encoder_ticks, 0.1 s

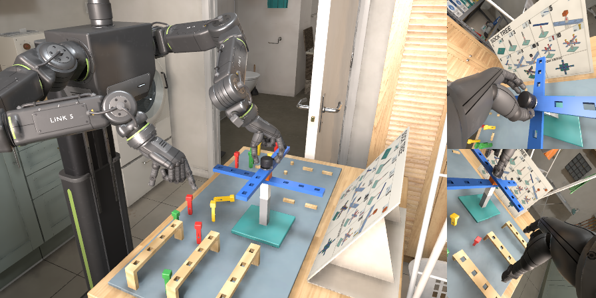R joints 45 77 -50 132 56 -64 41, 447 -258 1071, 0 0 -100, 97 26 0, 60, tips 13 -10 103, 13 89 104, 5 36 62, -9 34 56, -18 33 50. L joints 101 -3 -117 73 73 -80 116, 587 -38 1065, 2 -3 -100, -82 -58 0, 41, tips 12 -12 105, 20 -66 106, 5 -66 105, -8 -34 56, -18 -33 50. Torso joints 833. Base. Camera 860 -811 1476, -41 80 -43, 89 45 -2
2557,2918,1476,3547,2685,1324,2518,60,13,-10,103,13,89,104,5,36,62,-9,34,56,-18,33,50,3203,2018,721,2884,2877,1143,3372,41,12,-12,105,20,-66,106,5,-66,105,-8,-34,56,-18,-33,50,833,0,0,2048

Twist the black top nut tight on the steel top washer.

2557,2919,1476,3548,2686,1324,2518,60,13,-10,103,13,89,104,5,36,62,-9,34,56,-18,33,50,3217,1962,680,2809,2966,1111,3403,41,13,-12,105,20,-66,106,5,-66,105,-8,-34,55,-18,-33,50,833,0,0,2048
